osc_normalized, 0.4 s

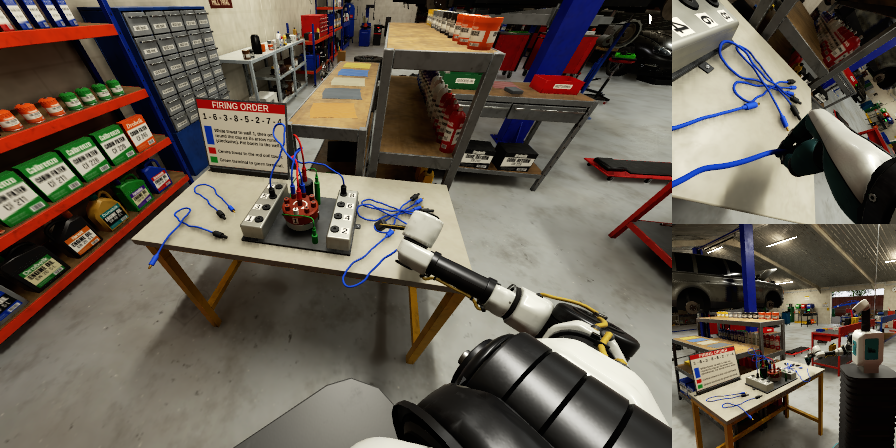R 381 -515 92, -3 -17 -99, 69 -72 10, 0, tips 8 44 121, 18 43 123, 7 45 63, -10 44 56, -22 42 51. Base. Head -30 42. Camera 75 -48 652, 62 -37 -69, -50 -87 1

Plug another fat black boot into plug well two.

[-0.104, -0.158, -0.347, 0.156, 0.001, -0.105, 1.00, 0.000, 0.000, 0.000, 0.000, 0.000, 0.000, 0.000, 0.000, 0.000, 0.000, 0.000, 0.000, 0.000, 0.000, 0.000, 0.000, 0.000, 0.000, 0.000, 0.000]
